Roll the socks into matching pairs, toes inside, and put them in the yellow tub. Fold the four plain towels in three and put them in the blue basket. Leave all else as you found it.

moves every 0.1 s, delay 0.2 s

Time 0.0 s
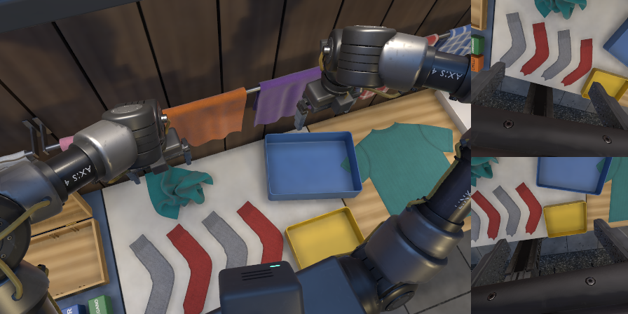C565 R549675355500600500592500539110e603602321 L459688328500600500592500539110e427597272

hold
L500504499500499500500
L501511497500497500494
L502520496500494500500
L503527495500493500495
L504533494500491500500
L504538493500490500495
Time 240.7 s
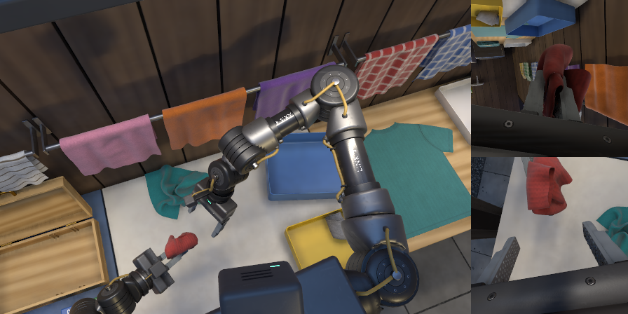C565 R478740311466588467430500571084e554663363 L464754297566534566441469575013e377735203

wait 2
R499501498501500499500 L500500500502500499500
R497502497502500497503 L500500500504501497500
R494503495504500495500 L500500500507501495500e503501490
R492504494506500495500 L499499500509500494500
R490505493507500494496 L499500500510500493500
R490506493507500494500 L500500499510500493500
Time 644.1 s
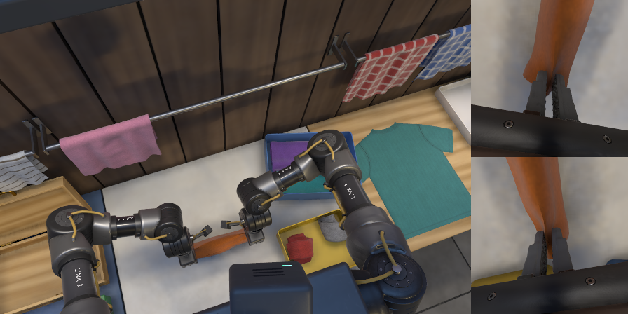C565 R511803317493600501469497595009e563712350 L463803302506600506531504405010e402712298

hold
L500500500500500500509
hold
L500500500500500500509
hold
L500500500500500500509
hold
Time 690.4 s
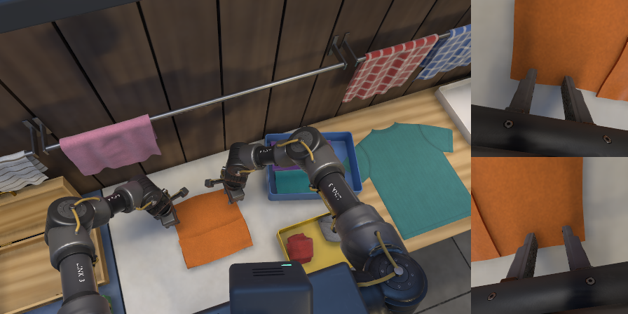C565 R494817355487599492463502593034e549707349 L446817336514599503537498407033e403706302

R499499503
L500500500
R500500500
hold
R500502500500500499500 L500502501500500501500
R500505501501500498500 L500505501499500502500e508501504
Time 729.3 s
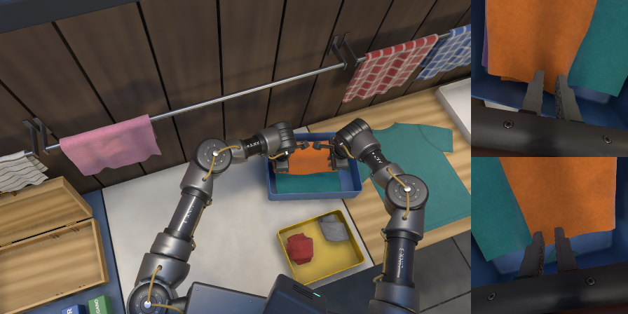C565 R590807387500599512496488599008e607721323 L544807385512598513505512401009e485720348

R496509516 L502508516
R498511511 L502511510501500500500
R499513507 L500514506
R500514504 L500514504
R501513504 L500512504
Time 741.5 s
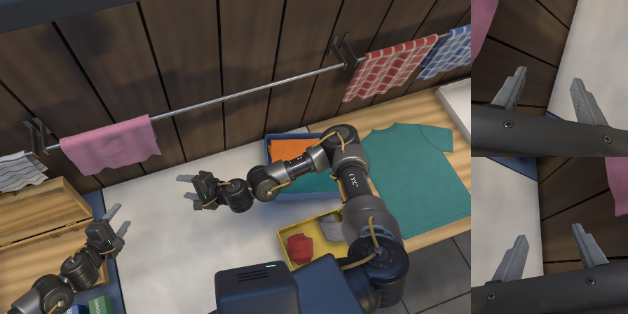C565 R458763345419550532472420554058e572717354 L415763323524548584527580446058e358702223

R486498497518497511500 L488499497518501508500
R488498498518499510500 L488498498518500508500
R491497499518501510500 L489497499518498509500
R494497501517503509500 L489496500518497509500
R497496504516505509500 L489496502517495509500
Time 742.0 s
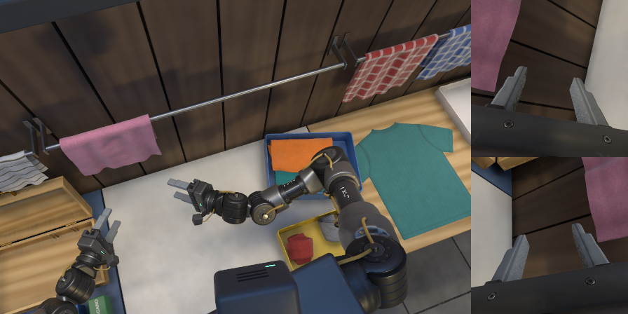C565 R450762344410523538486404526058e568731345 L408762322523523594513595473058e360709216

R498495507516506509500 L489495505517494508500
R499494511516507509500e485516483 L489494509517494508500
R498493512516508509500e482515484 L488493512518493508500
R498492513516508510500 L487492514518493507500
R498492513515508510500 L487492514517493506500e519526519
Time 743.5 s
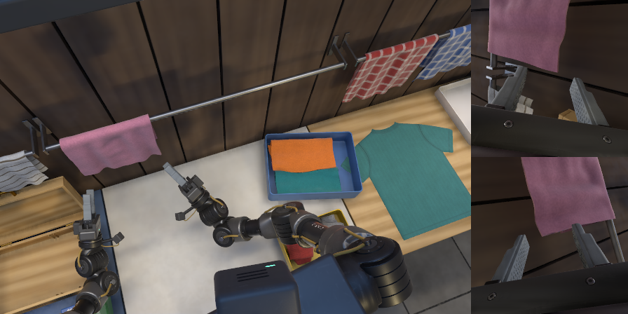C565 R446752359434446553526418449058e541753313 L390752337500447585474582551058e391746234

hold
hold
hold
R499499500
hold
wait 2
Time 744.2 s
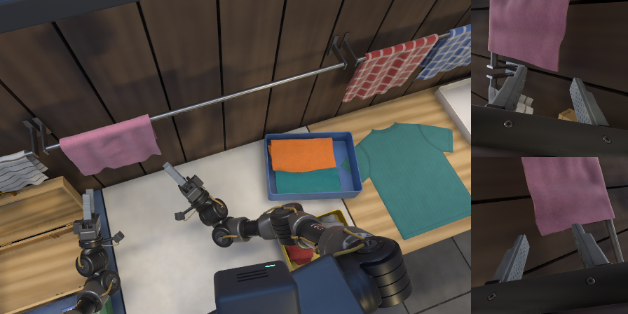C565 R446752359434446553526418449058e540753313 L390752338499447585474582551058e391746234

R495496505 L500495507
R489491510e493498500 L500490515e501499504
R483487515 L500485523
R481485517 L500483526
R482485515 L500483524
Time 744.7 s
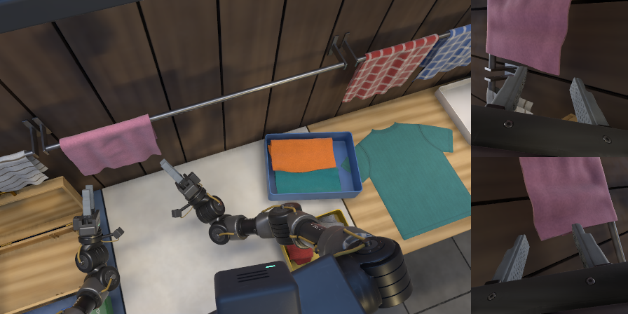C565 R442749362435446553526418449058e537752313 L390749343499447585474582551058e391745236

R486488513 L500487519
R492493507 L500492511
R497497502
hold
hold
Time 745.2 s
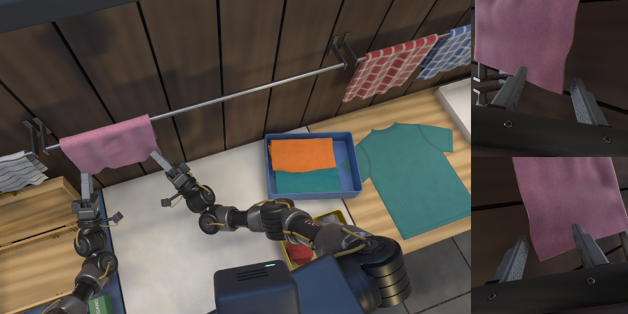C565 R436744367434446553526418449058e532749315 L390744351499447585474582551058e390743242

hold
hold
hold
L500500500
hold
hold
R500500500500500500492 L500500500500500500492
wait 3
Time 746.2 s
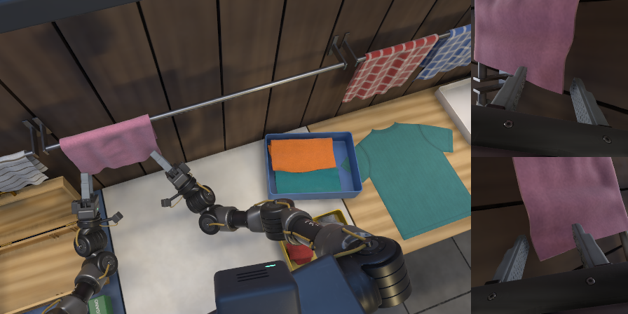C565 R437744367434446553526418449058e532749315 L390744351499447585474582551058e390743242

R500500500500500500486 L501500500500500500486
hold
R500500500500500500497
R501500500500500500490
hold
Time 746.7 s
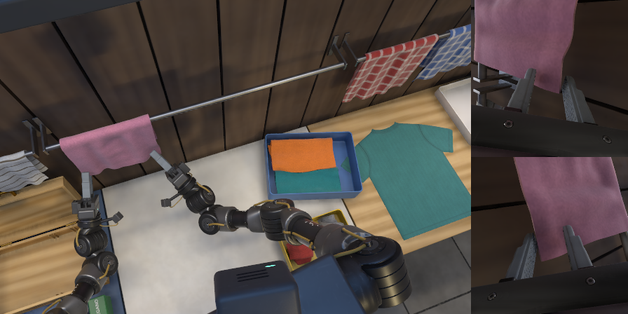C565 R436744367434446553526418449033e532749315 L390744351499447585474582551036e390743242

R501500500500500500510
R500499500
hold
hold
R500500500
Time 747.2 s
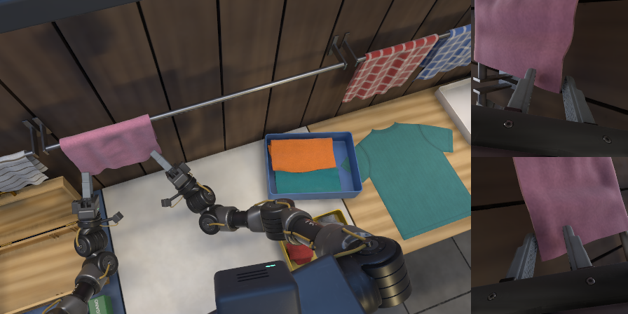C565 R437744367434446553526418449036e532749315 L390744351499447585474582551036e390743242

hold
hold
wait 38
R500500500500500500490 L500499500500500500490
R500500500500500500490 L500499500500500500490
R500500500500500500490 L500500500500500500490
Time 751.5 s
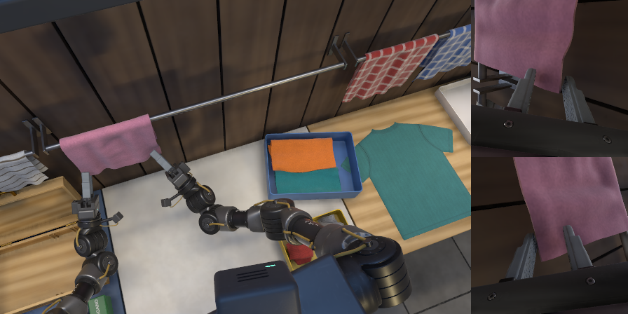C565 R437744367434446553526418449036e532749315 L390744351499447585474582551036e390743242

R500500500500500500490 L500500500500500500493
hold
hold
hold
R501500500500500500497
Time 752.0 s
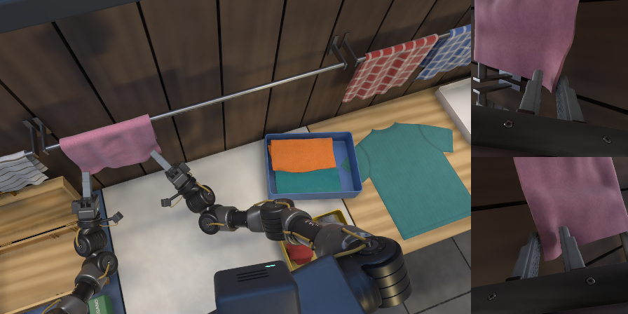C565 R436744367434446553526418449021e532749315 L390744351499447585474582551019e390743242

hold
hold
hold
R500499499500500500491 L500500500500500500489
hold
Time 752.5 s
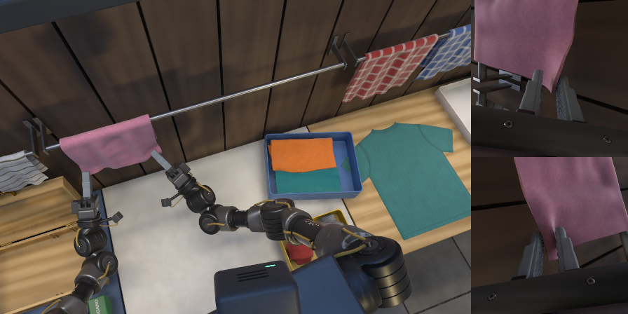C565 R437744368434446553526418449018e532749315 L390744351499447585474582551019e390743242

R500500500500500500495
hold
R500500500500500500495 L500500500500500500495
R500500500500500500495
hold
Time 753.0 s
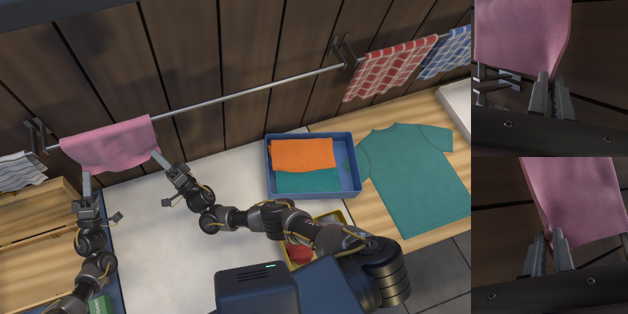C565 R437744367434446553526418449009e532749315 L390744351499447585474582551003e390743242

hold
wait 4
R503496495 L503497493500501501500
R505493489500500499500 L507494487499502501500
R508489482 L510491479498504501500
R511487477499499498500 L513488474497506501500
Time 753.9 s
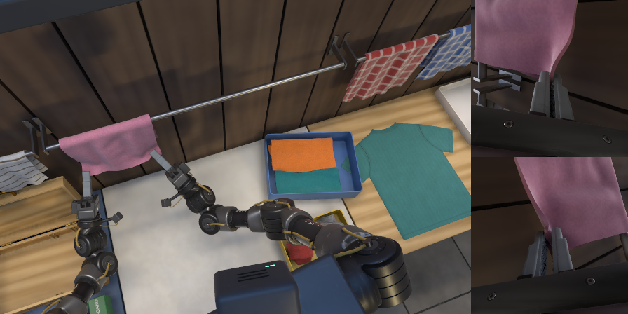C565 R437744367434447553525418449009e533749316 L390743350500447585474582551003e390743241

R513485472499499497500 L515486470497507501500
R514484470499499497500 L516485468497507501500
R514483470500499497500 L516484467498507501500
R515483470500499497500 L516483467498508502500e478477474
R516483469500498497500e522503502 L517483467498507502500e479476476
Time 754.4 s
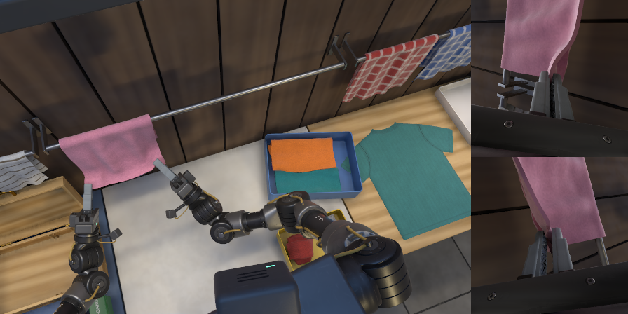C565 R442737355432450554522416451009e546750321 L397738337508452587478584549003e378735228

R517482467499498497500e522505498 L517482468498507502500
R519480465500498498500 L519481468498507502500
R519480465500497498500 L519480468498507502500
R519482465500497498500 L519481468498506502500
R519483467500497498500 L518483469498506502500
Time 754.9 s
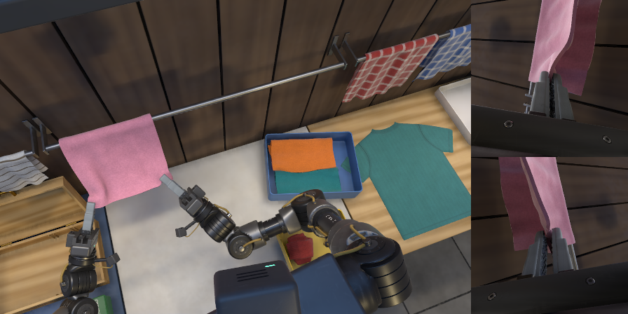C565 R450729339428455553518414452009e557751322 L405729321519456588481586547003e368724215

R519485468500496497500 L518486471498507502500
R518487470500496497500e514502497 L517487472498507502500
R517488471499496497500e511502496 L518488473497507502500
R516490473499496498500 L517490475497506502500
R514492477499496498500 L514492479498505501500
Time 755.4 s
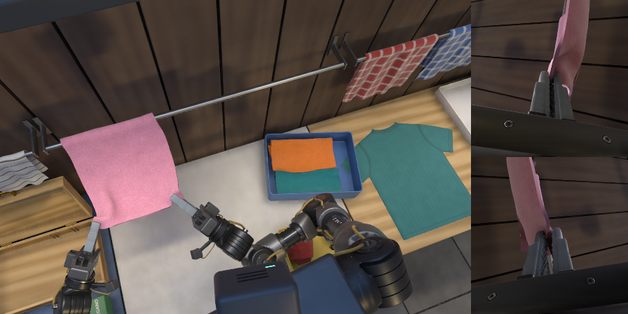C565 R460720321422460548516413454009e566753319 L415720304531461587483587545003e362711201

R510493483500497499500 L510494484499504501500
R506496491500498499500 L506496491
R502499497 L502498497500502500500
hold
hold
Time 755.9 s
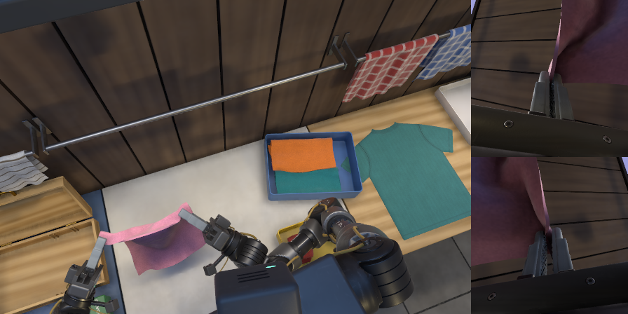C565 R466717312418463545516412456009e570754317 L420717296537464586484588544003e361706196

hold
hold
hold
hold
hold
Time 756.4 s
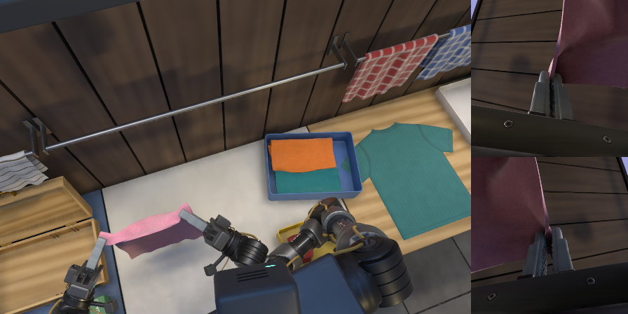C565 R466717312418463544516412456009e570754317 L420717296538464585484588544003e361706197

hold
hold
hold
hold
hold
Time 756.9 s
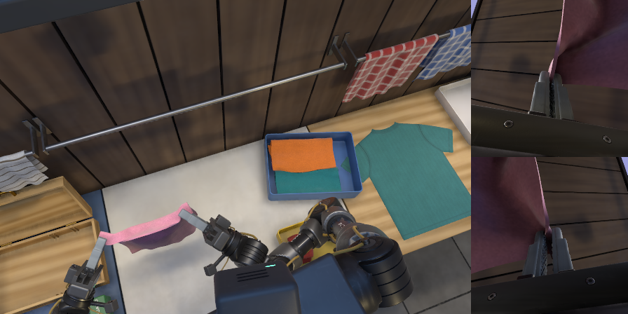C565 R466717312418463544516412456009e570754317 L420717296538464585484588544003e361706197

hold
hold
hold
hold
hold
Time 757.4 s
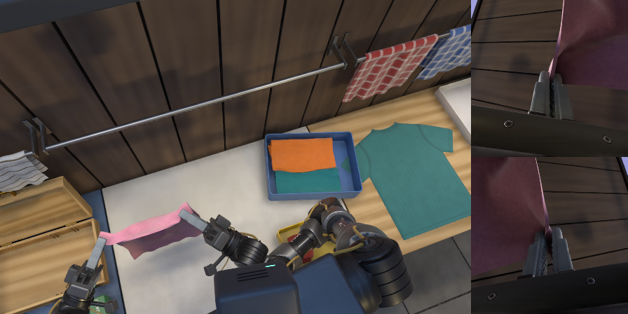C565 R466717312418463544516412456009e570754317 L420717296538464585484588544003e361706197

hold
hold
hold
hold
hold
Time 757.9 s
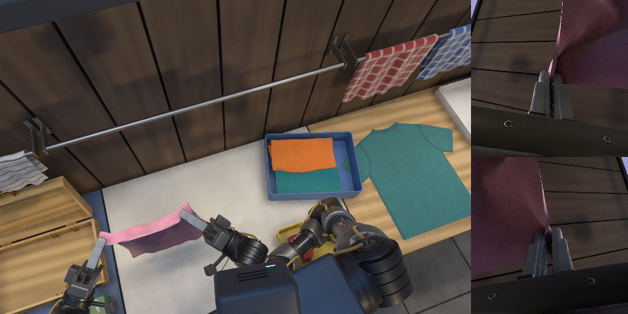C565 R466717312418463544516412456009e570754317 L420717296538464585484588544003e361706197

hold
hold
hold
hold
hold
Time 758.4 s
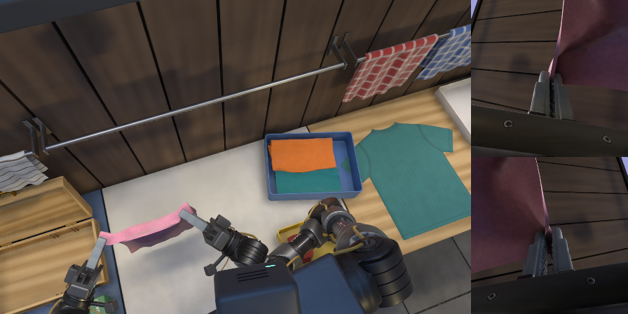C565 R466717312418463544516412456009e570754317 L420717296538464585484588544003e361706197

hold
hold
hold
hold
hold
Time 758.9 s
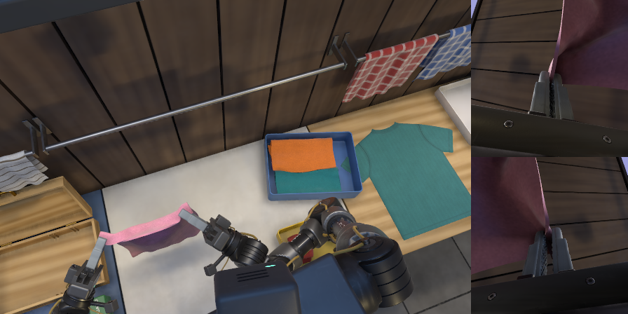C565 R466717312418463544516412456009e570754317 L420717296538464585484588544003e361706197

hold
hold
hold
hold
hold
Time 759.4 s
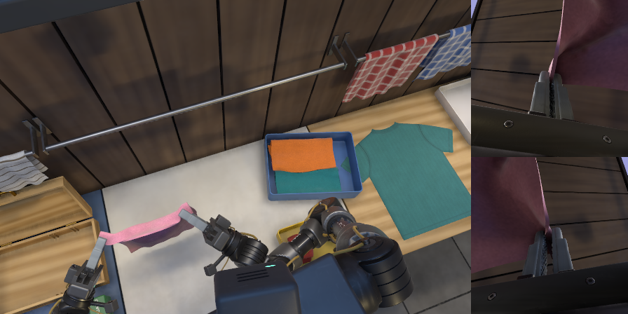C565 R466717312418463544516412456009e570754317 L420717296538464585484588544003e361706197

hold
hold
hold
hold
hold
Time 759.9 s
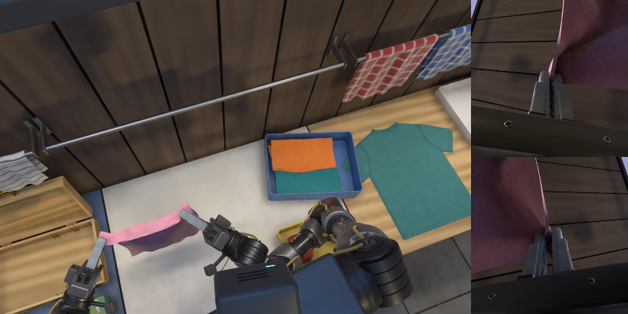C565 R466717312418463544516412456009e570754317 L420717296538464585484588544003e361706197

hold
hold
hold
R503502508 L503502508499500500500
R506504518499500500500 L506504518498499499500
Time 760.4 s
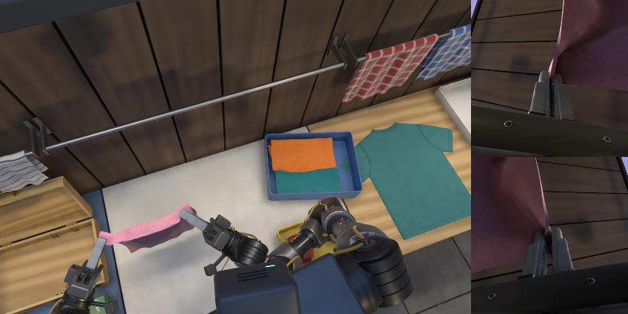C565 R466717312418463544516412456009e570754317 L420717296538464585484588544003e361706197

R509506529498500499500 L509507529497499499500
R511508537496500498500e520482526 L512509537497499498500e504520530
R514510544496500498500e524476530 L514510544496499498500
R515512548496500498500 L515511548495498498500
R516512551496500499500 L516512551495498498500
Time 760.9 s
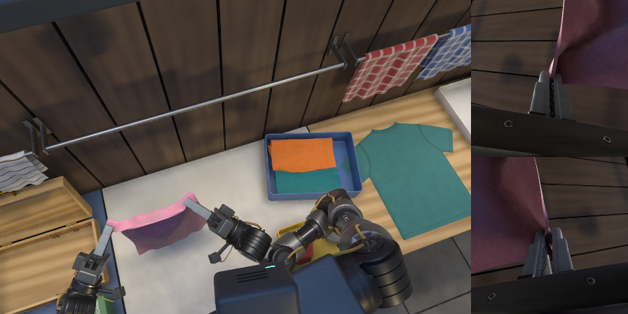C565 R469719322418465545515410458009e576749324 L423719306536466587485590542003e362712205

R517512553495500499500 L517513552495498498500
R517512552495500498500 L517512552495498498500
R516512550496500498500e523471519 L516512550495498498500
R515510546496500498500e519474516 L515511546496498498500
R513509541496501498500e515478512 L513510541496498498500
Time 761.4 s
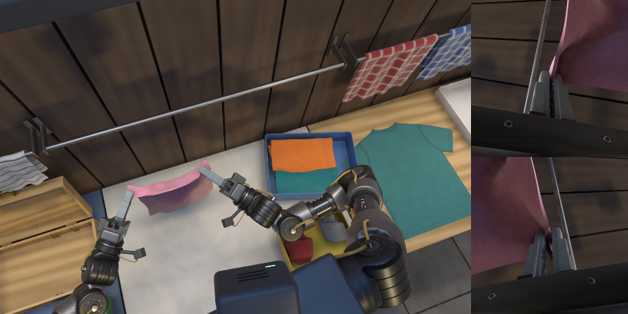C565 R477725347417471548513407465009e590736336 L432725331533471590488593535003e369724226

R510507532 L510508532497498498500
R508505524498500499500 L507506523497498499500
R505503513 L504504512
L501501504
hold
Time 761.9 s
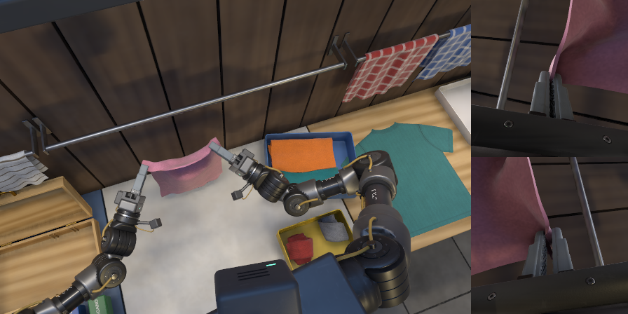C565 R483730367417476549510405471009e598725342 L438730351529475592489595529003e378730242

hold
hold
hold
hold
hold
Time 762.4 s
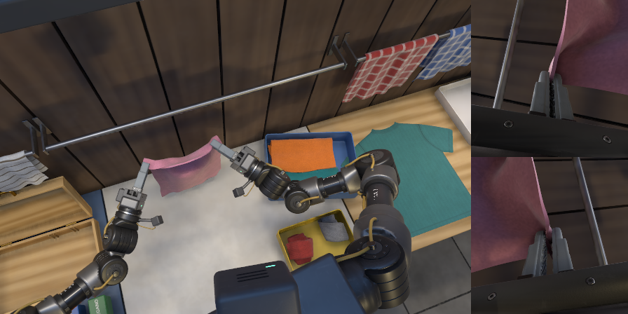C565 R483730368416476549510405471009e598725342 L438730351529475592489595529003e378730242

hold
hold
hold
R500500500
hold
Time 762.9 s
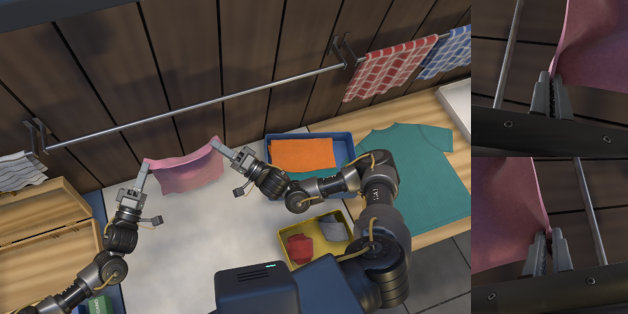C565 R483730367416476549510405471009e598725342 L438730351529475592489595529003e378730242

hold
hold
hold
hold
hold
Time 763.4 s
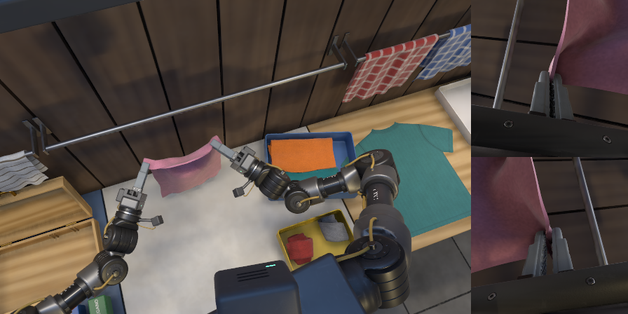C565 R483730368416476549510405471009e598725342 L438730351529475592489595529003e378730242

hold
hold
hold
hold
hold
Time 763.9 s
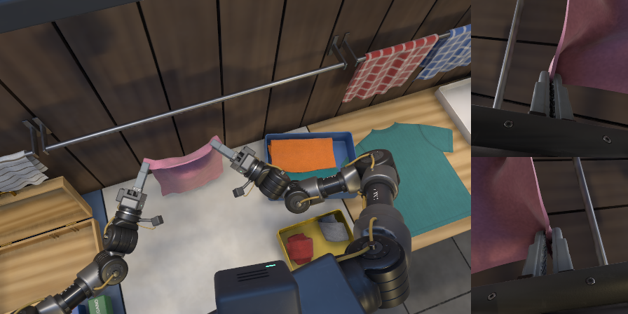C565 R483730368416476549510405471009e598725342 L438730351529475592489595529003e378730242

hold
hold
hold
hold
hold
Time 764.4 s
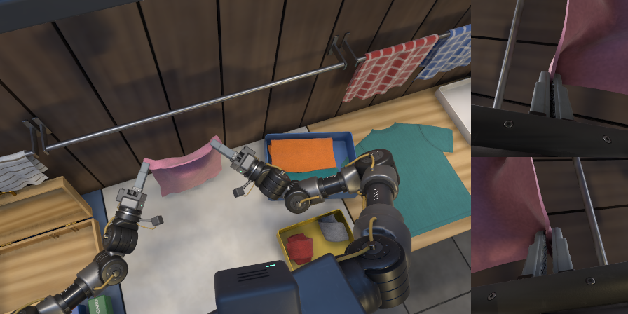C565 R483730368416476549510405471009e598725342 L438730351529475592489595529003e378730242

hold
hold
hold
hold
hold
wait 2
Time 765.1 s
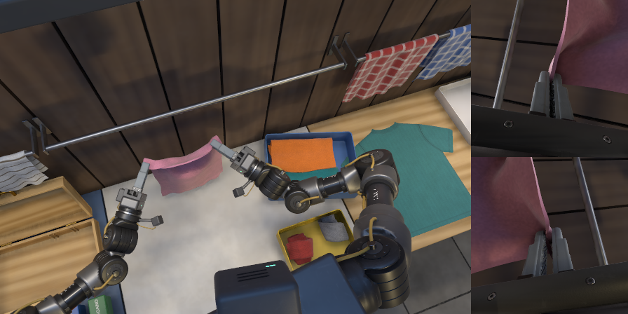C565 R483730368416476549510405471009e598725342 L438730351529475592489595529003e378730242

hold
hold
hold
hold
hold
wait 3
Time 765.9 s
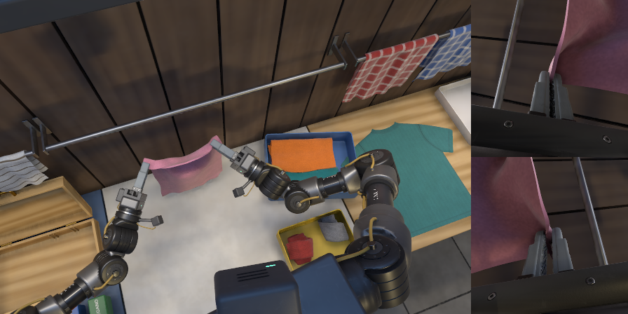C565 R483730368416476549510405471009e598725342 L438730351529475592489595529003e378730242

hold
R500509499 L500508500
R500518499499500500500 L500518500e504505501
R500525499 L501524499499500499500
R501525498498500499500 L501524498498500499500
R502519496498500499500 L502520495497500499500
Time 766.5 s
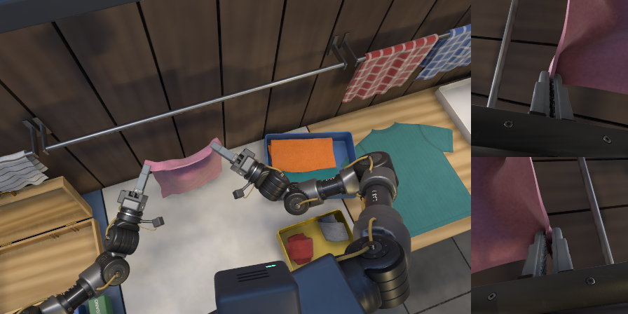C565 R483736367416476549510405472009e597728341 L438736351529475592490595529003e379732242

R504512492496499498500 L503513492496501499500
R506507486495498498500 L505508486494502498500
R508506482493497497500e512494499 L507506482492502498500
R509507479491496496500e514492500 L509506478491503497500
R510507477490496495500e515492499 L510506477490503497500
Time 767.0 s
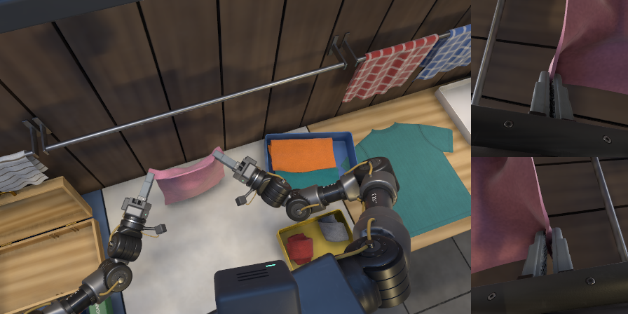C565 R485742363415482549508403478009e598730338 L440742347530481593492597522003e380734240

R510508478489496495500e515493497 L510509477488503496500
R508510478488496495500e513493498 L510511479487503495500
R508514479485497495500 L510514480485503494500
R508516479483497495500 L509516480483503494500
R508517480482498494500 L509517480482503493500
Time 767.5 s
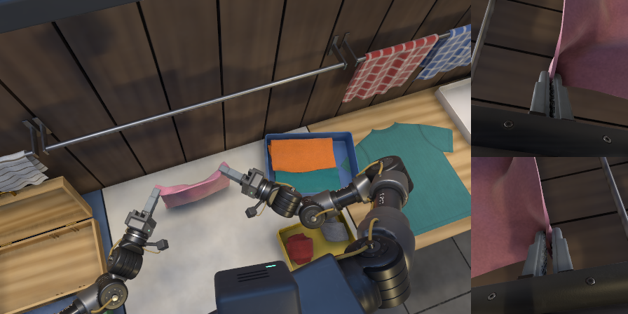C565 R489746352411498546501400497009e605726338 L444747336534498594500600503003e375731233

R508518481482498494500 L508518481482502493500
R508519481482499494500 L508519482482501493500e492489498
R508519482482500493500 L508518482482501493500
R508519482481500493500 L508519482481501493500
R508519482482501493500 L508519482481500493500
